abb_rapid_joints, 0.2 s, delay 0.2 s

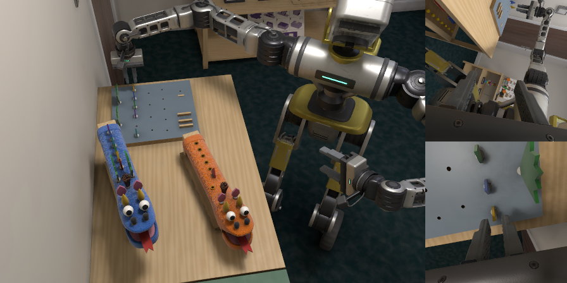R joints 89 109 -94 67 -88 86 -78, 172 -718 81, 0 0 -100, 59 -81 0, 18. L joints 67 53 -70 109 146 -68 14, 329 57 202, -44 -84 -31, -15 -27 95, 56. Torso joints 357. Base. Camera 1109 84 1107, -59 -28 -76, -44 90 1
T_ROB_R: MoveAbsJ [89.2,108.9,-94.0,66.6,-87.7,85.7,-78.4], vmax, fine, tool0;
T_ROB_R: g_MoveTo 18.0;
T_ROB_L: MoveAbsJ [67.4,53.2,-70.0,108.9,146.0,-68.2,13.5], vmax, fine, tool0;
T_ROB_L: g_MoveTo 56.0;
Set_torso [356.9];
Set_base [0.0,0.0,0.0];

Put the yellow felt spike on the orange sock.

T_ROB_R: MoveAbsJ [88.5,108.6,-102.5,66.6,-83.8,77.2,-78.5], vmax, fine, tool0;
